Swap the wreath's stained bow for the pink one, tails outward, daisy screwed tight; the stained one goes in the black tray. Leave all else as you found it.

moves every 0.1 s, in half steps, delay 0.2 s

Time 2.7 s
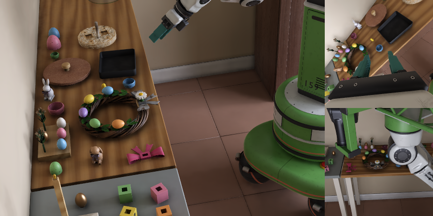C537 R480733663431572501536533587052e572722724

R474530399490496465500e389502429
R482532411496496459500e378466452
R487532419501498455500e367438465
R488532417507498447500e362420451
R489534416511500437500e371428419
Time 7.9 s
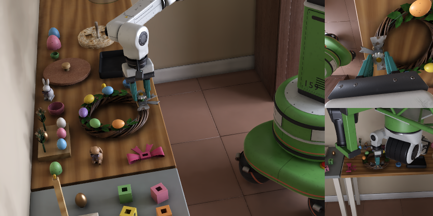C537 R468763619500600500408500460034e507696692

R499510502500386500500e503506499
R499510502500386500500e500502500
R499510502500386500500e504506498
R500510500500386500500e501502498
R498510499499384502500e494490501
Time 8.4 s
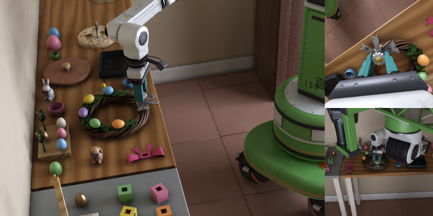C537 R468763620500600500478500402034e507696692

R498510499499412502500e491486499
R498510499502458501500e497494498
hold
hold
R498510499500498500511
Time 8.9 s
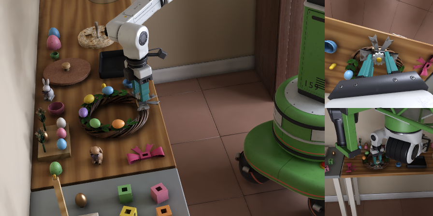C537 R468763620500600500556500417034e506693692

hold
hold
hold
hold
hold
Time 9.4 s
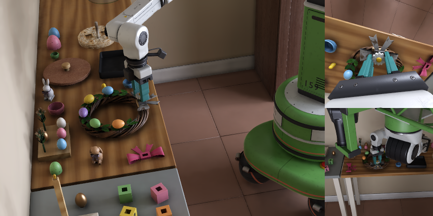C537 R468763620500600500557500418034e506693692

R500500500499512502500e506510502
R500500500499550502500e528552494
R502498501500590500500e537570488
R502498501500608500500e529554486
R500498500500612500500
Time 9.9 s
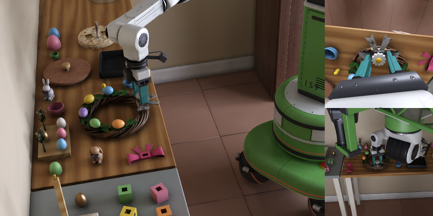C537 R468764619500600500543500410045e508698692

R500500500500612500500e515524488
R500500500500610500500
R500500500500610500500e515526488
R500500500500612500500e519530486
R501498498500612500500e521532483
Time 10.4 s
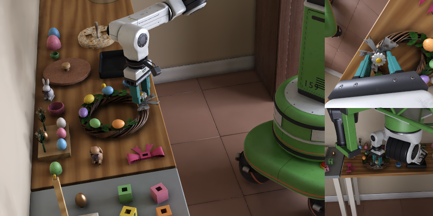C537 R468764620500600500437500422045e514708689

R500498500500610500500e512518489
R500500500500610500500
R502500501500612500500e503504499
R500498500500612500500e499498502
R499498502500612500500e495494504
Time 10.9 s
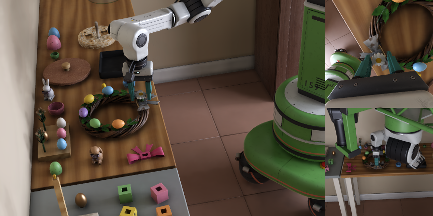C537 R468764620500600500400500505045e518714685

R500498500500612500500
R500498500500610500500e503502499
R500500500500610500500e498494503
R499500502500612500500
R500498500500612500500e501502498
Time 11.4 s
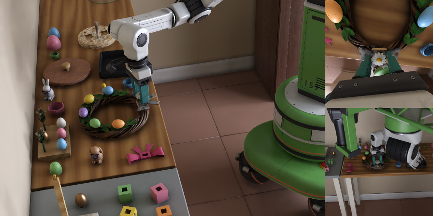C537 R468763619500600500453500588045e518715685

R501498498500612500500e499498502
R500498500500612500500e499498502
R500500500500610500500e500502500
R500500500500610500500e500500500
R500498500500612500500e499498502
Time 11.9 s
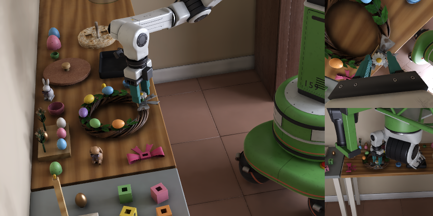C537 R468763620500600500561500579045e518714686

R500498500500612500500e500500500
R500500500500600500484
R500498500500560500500
R502498501500522500500
R502500501
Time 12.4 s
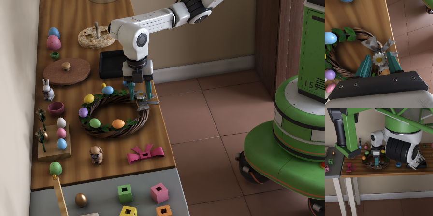C537 R468763620499600500600501501045e518715685

hold
hold
hold
hold
R500500500500488500494
R501504498500448500500e481470518
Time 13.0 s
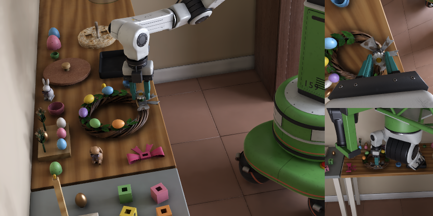C537 R468763620499600500600501492035e519716685

R500506500500410500500
R500508500500392500500e478466519
R500508500502390501500e488480511
R500508500502388501500e487480508
R500508500502388501500e486476510
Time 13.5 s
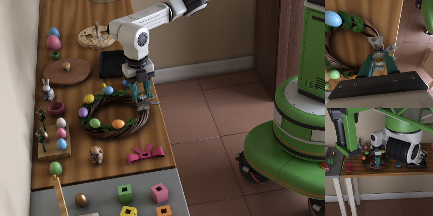C537 R468763620500600500589501546035e514709689

R500508500502388501500e484472509
R500508500502388501500e489482505
R500508500502388501500e500502500
R500508500502388501500e500502500
R502508501502388501500e503504499
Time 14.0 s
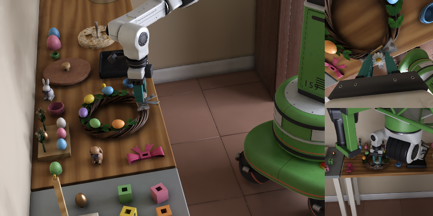C537 R468763619499600500516500599035e511702691

R502508501502388501500e504504498
R502506501502388501500e502504497
R502506501502388501500e498500499
R500506500502388501500e498500499
R499506502502388501500e502506497
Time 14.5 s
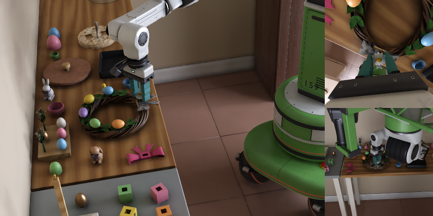C537 R468763619500600499417500556035e511702691

R499506502503388502500e501502498
R499506502502388504500e501502498
R500506500501386503500e502500501
R500506500501386503500e504506501
R499506502501388503500e503506499
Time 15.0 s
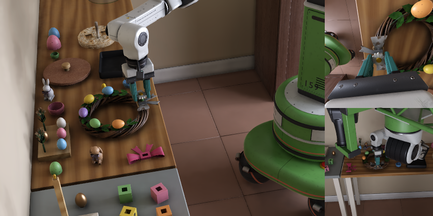C537 R468763619500600500410500457035e511702691

R499506502501388503500e503506499
R499506502502388501500e502500501
R500506500500388500500e502500501
R500506500500388500500e495490504
R500506500502398501500
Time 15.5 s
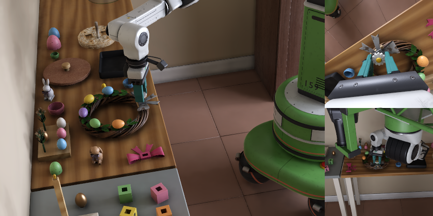C537 R468763619500600500481500402035e511702691

R500506500502438501500e493488503
hold
hold
R500506500500500500510
hold
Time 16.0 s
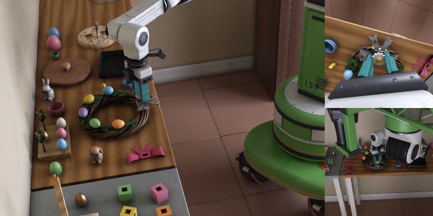C537 R468763620500600500556500417035e509699692

hold
hold
hold
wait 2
R500500500500528500500
R500498500500574500500e509518497
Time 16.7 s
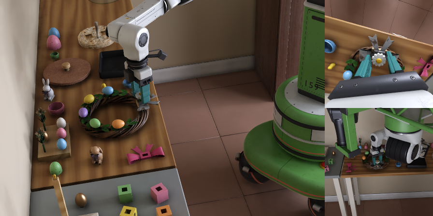C537 R468764619500600500556500417045e509700691

R500498500500602500500e516530494
R500498500500610500500e518532491
R500498500500612500500e519532489
R500500500500612500500
R500500500500610500500e521532487
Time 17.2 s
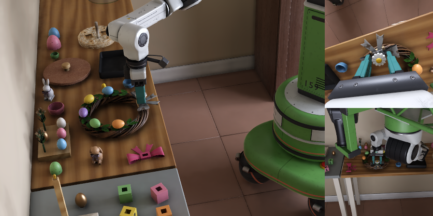C537 R468763620500600500504500400045e512705690

R500498500499610502500
R502498501500612500500e523532484
R501498503500612500500e512518489
R500500500500612500500
R500498500500610500500e501502498
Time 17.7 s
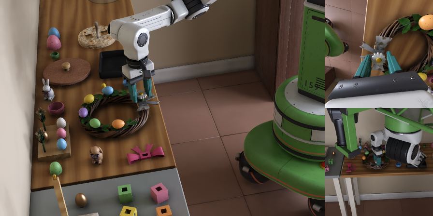C537 R468763619499600500416499445045e517713686

R500498500500610500500e496496502
R499498502500612500500
R500498500500612500500e503502499
R501498498500612500500e498494503
R500498500500612500500
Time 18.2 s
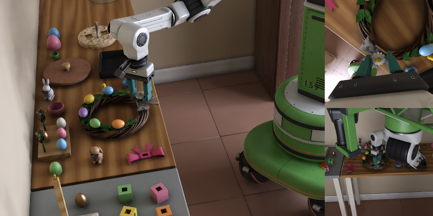C537 R468763620500600500410500544045e518714685

R500500500499610502500e502502501
R500500500500610500500e497494505
R499498502500612500500
R500498500500612500500e501502498
R503498499500612500500e495496504
